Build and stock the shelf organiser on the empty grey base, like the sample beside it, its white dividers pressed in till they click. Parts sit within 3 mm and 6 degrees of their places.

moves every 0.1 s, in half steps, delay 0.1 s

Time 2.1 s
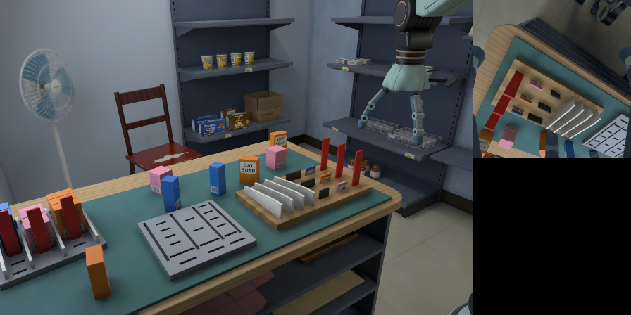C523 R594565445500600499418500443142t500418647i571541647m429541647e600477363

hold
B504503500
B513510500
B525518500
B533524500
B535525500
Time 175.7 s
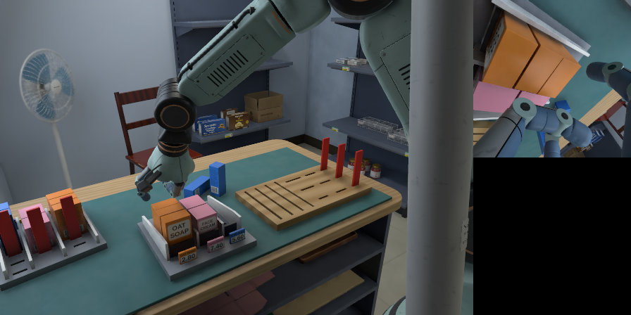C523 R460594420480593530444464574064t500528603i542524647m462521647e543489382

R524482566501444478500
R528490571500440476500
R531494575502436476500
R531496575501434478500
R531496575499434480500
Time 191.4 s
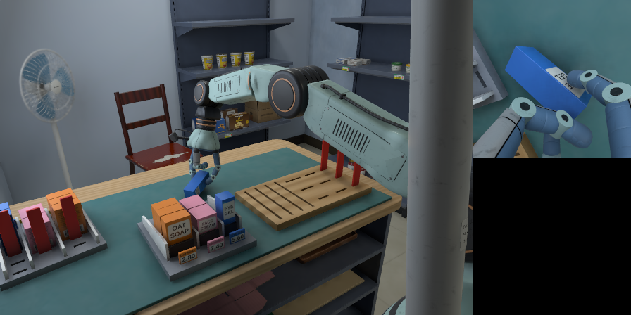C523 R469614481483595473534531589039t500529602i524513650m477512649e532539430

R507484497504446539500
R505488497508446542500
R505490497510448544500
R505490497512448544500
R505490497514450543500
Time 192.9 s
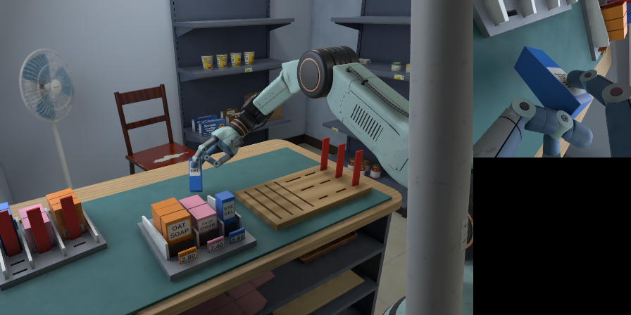C523 R471604477429553453430436533038t500528602i524513649m477512649e548531437

R503494494535472552500
R503494496537474552500
R503496496535478552500
R503502496532482545500
R503508496527486536500
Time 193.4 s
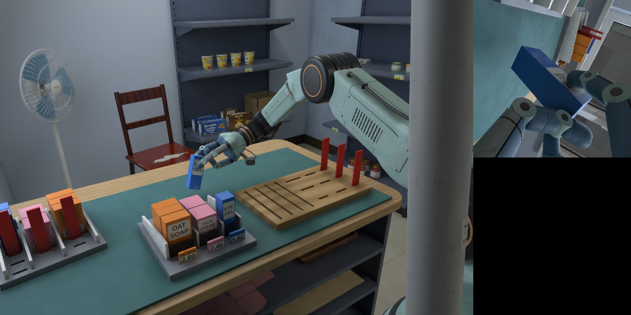C523 R471602476420534450462407497038t500529602i524513649m477512649e550534439

R503514496517492523500
R502514498507498509500
R500508500
hold
hold
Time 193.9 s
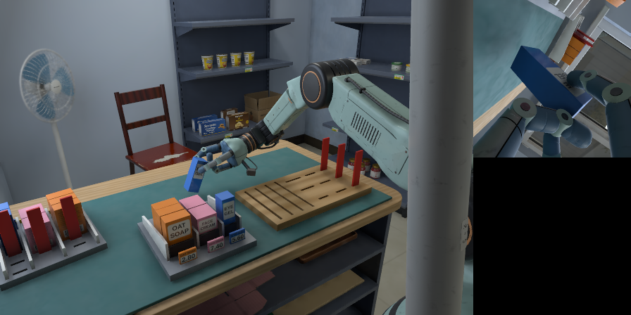C523 R471604475418528449476404485038t500528602i524513649m477512649e550537441

hold
R500496500502500498500
R502490500505500493500
R502486500510498485500
R502486500513498478500
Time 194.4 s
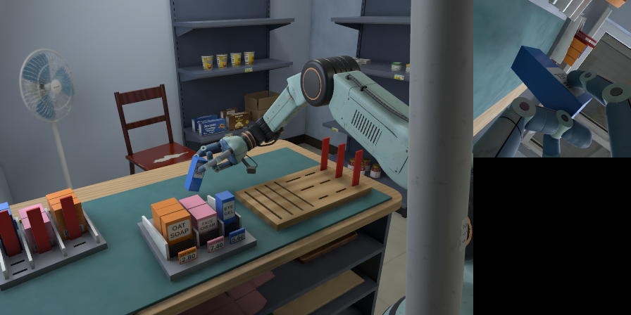C523 R472603475420533450472405483038t500528602i524513649m477512649e550536440

R502488500516498476500
R502490502516496476500
R504494503516496476500
R504496503514498476500
R502500500511498481500
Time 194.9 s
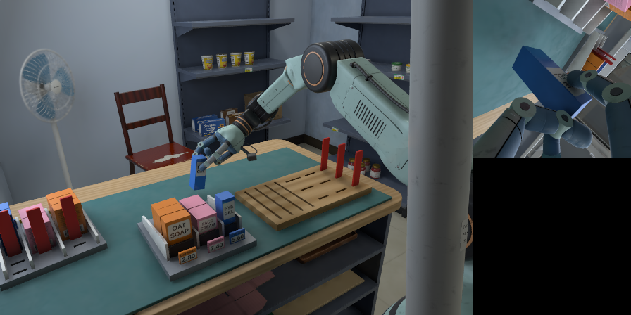C523 R473602476432558455451419468038t500529602i524513649m477512649e549525434

R500504500508498489500
R500504500503500494500
R500502500
hold
hold
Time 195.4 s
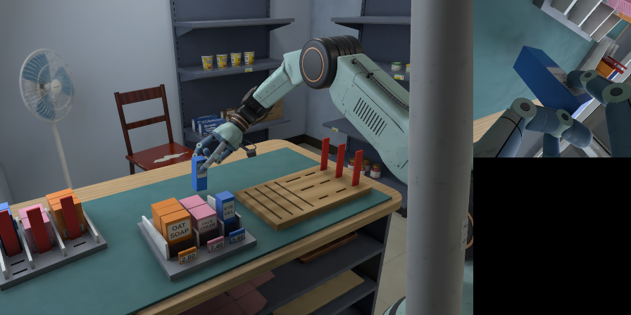C523 R473602476436563456447423465038t500529602i524513649m477512649e548524433

R498508500503498496500
R498518500505498495500
R496524499505500495500
R498524500505500497500
R498518500
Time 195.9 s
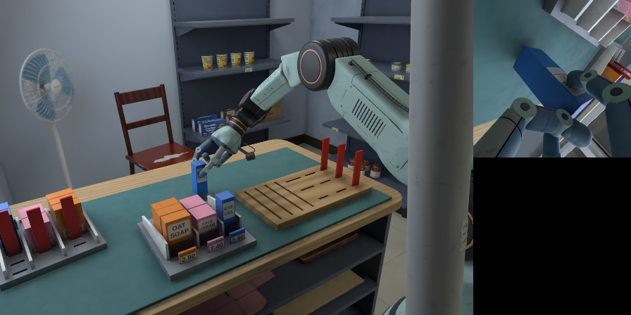C523 R472607476438567458445425463038t500528602i524513649m477512649e547525433

R500512500500500498500
R500506500
hold
hold
hold
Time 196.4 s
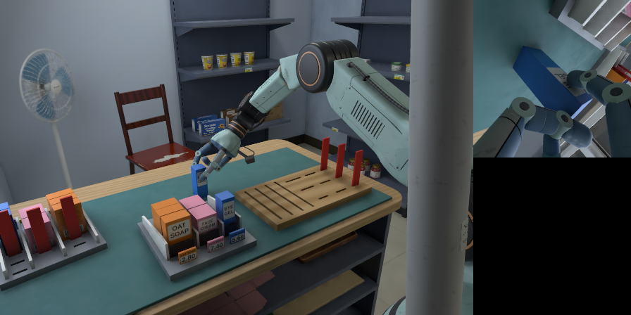C523 R472609476439567458444426462039t500529602i524513649m477512649e546527434

Ri504502500m497502500
Ri503502500
hold
Ri502502499m498502499
Ri502502499m498502499
Ri502501499m498502499
Ri503501499m498502499
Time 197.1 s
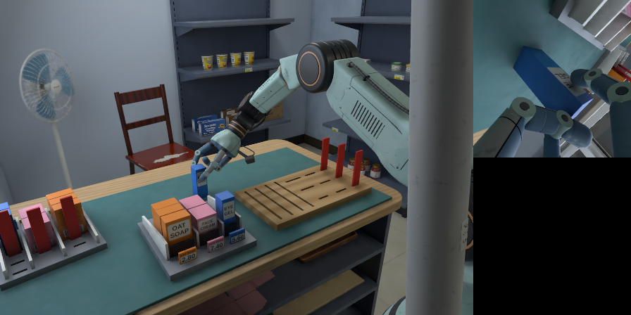C523 R472609476439567458444426462044t500529602i527516649m474515648e546526434

Ri503501499m498502499
Rm498502499
Ri502501499m497502499
Ri501501499
hold
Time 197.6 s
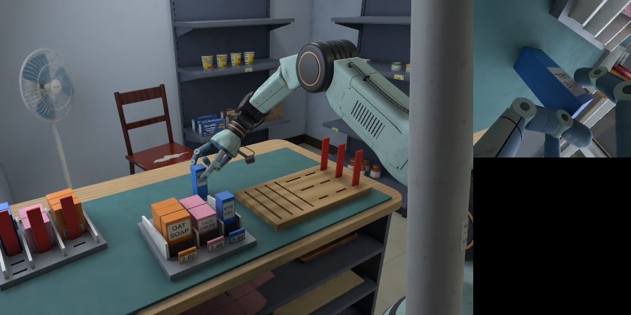C523 R472609476439567458444426462050t500529602i531518647m470518646e546527434

hold
R500492500
R500480500
R500466500498502498500
R500458498497508491500
R499458496491520476500
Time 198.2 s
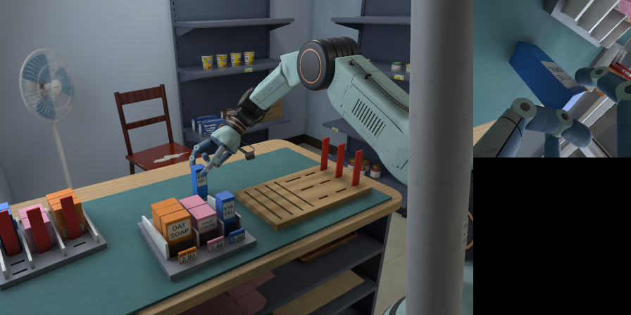C523 R472605476439568458443426463051t500528602i531518647m469518646e547524433

R497464493488534462500
R495472493486542456500
R495480491486544456500
R497486493488548458500
R495490493492550458500
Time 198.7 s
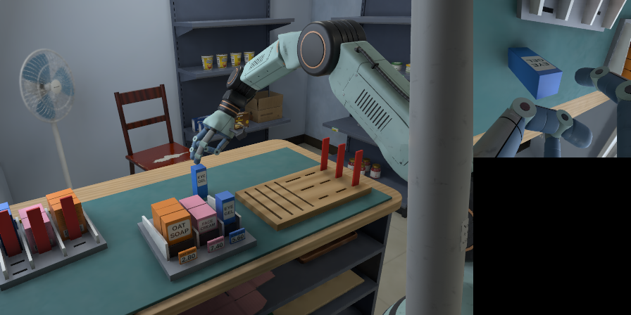C523 R472596474455583468413451497051t500528602i531518647m469518646e544515424

R495490491494552459500
R495492491496554461500
R497492493499554464500
R497492491501556464500
R495492491505556466500
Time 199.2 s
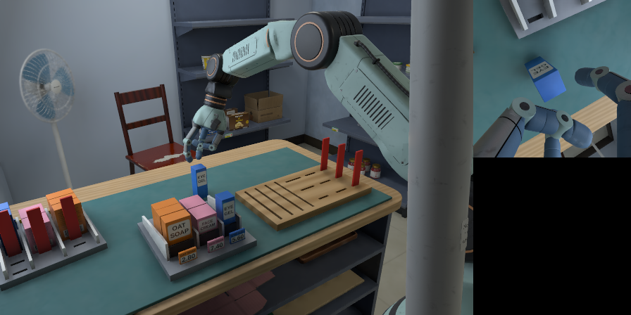C523 R472594473476596483411486544051t500529602i531518647m469518646e540512418

R495494491507558469500
R495498491508556471500
R497502493510552475500
R497504495509538483500
R498508498505522491500
